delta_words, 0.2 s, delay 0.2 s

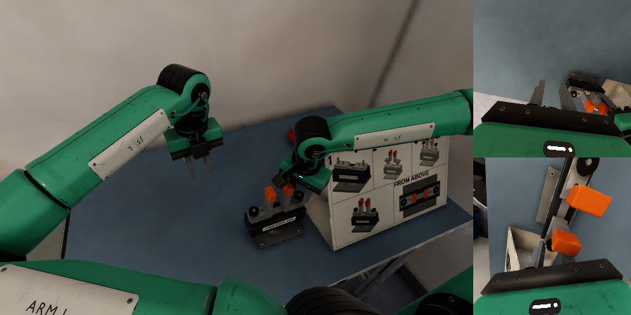R 160 527 396, 5 100 6, -77 0 64, 30. L -92 416 386, 1 100 -2, 90 0 43, 30. Base. Camera 648, -1 70 72, 100 2 0

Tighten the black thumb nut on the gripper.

R right 0 ccw 10 L right 0 B500500500
